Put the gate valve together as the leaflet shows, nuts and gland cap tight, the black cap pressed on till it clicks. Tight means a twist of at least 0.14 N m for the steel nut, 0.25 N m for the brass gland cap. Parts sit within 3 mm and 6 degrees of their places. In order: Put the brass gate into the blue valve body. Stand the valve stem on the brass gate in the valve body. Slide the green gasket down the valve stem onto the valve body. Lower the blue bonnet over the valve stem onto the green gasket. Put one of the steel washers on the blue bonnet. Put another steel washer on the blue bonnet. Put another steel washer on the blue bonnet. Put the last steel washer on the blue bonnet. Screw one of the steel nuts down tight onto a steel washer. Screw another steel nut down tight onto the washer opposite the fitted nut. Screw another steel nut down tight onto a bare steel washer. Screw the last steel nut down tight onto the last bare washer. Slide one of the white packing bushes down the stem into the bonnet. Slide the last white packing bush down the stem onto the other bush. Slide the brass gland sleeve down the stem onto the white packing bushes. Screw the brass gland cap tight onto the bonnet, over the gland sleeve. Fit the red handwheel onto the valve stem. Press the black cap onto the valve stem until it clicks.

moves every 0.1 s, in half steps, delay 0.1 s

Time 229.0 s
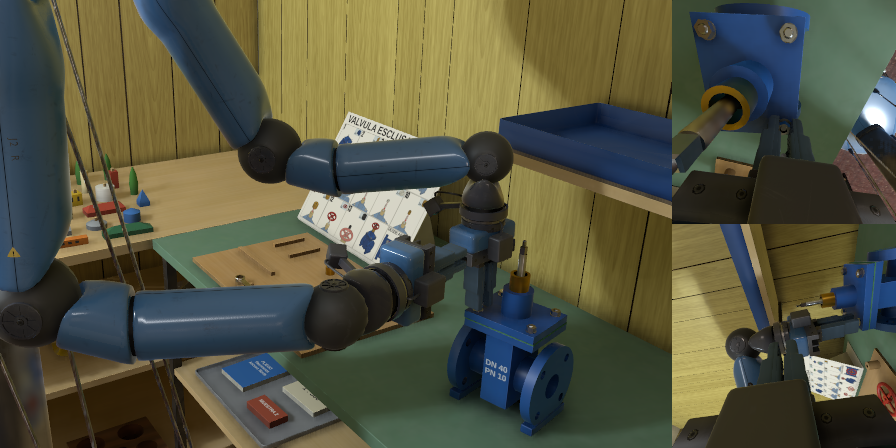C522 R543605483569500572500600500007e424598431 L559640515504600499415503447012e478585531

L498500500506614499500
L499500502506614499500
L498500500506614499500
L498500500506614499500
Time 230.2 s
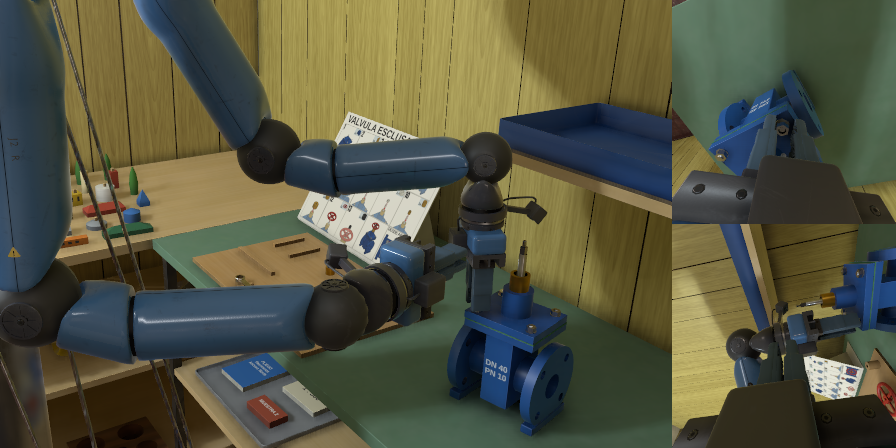C522 R543605483569500572500600500007e424598431 L558640515504600500491501600019e478585531

L502498500500492500500
L500500500498450500500
L500500500496406501500
L500498500496388501500
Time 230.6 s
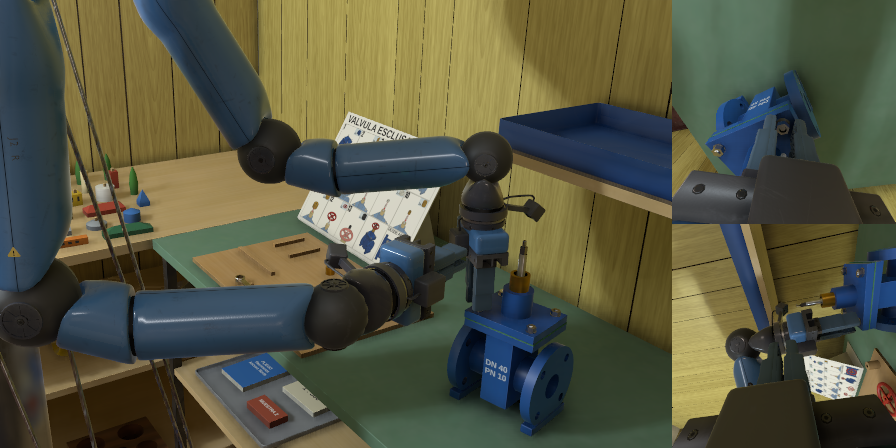C522 R543605483569500572500600500007e424598431 L559640515504600500475501597019e478585531

L500498500496384501500
L500500500496382499500
L500500500496382499500
L498500500494384501500
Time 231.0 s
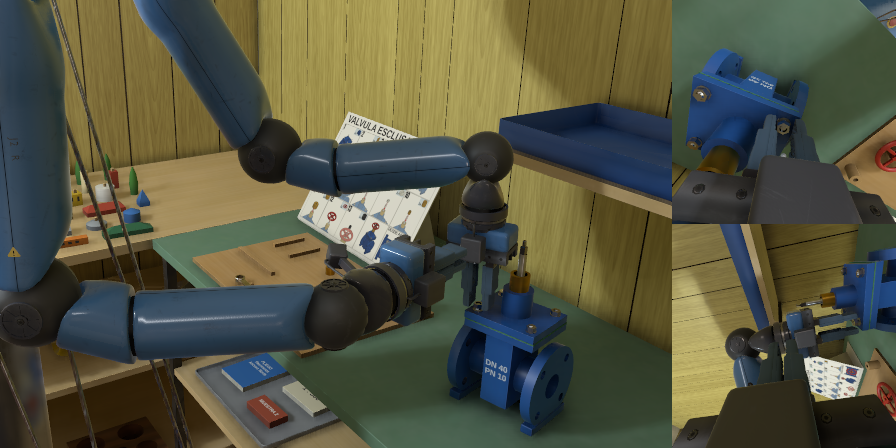C522 R543605483569500572500600500007e424598431 L559640515504600500410504543019e478585531

L500498500494384501500
L500498500496384501500
L500500500496382501500
L500500500496382499500
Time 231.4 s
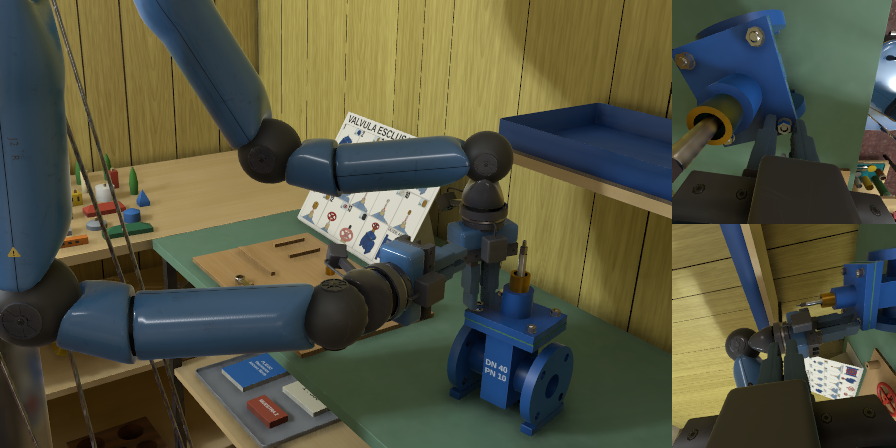C522 R543605483569500572500600500007e424598431 L559640515504600500415503447019e478585531

L500500500496382499500
L498500499494384501500
L500500500494384501500
L500498500494384501500
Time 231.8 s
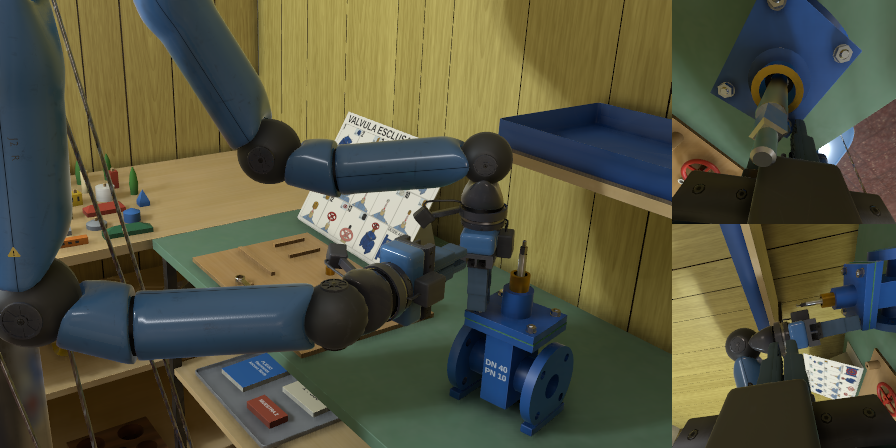C522 R543605483569500572500600500007e424598431 L558640515504600500478501403019e478585531

L500498500496382499500
L500500500496382499500
L498500500494384501500
L498500500494384501500
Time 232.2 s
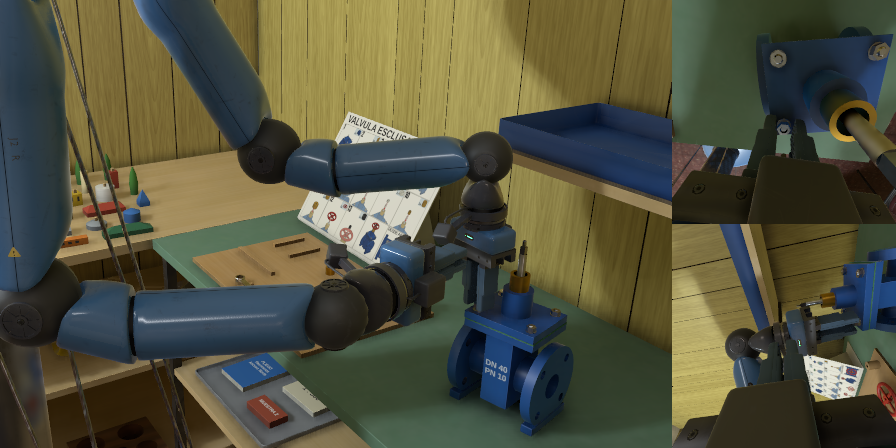C522 R543605483569500572500600500007e424598431 L559640515504600500562497421019e478585531

L500500500496384501500
L500500500496384501500
L500498500496384499491
L500498500496396499500
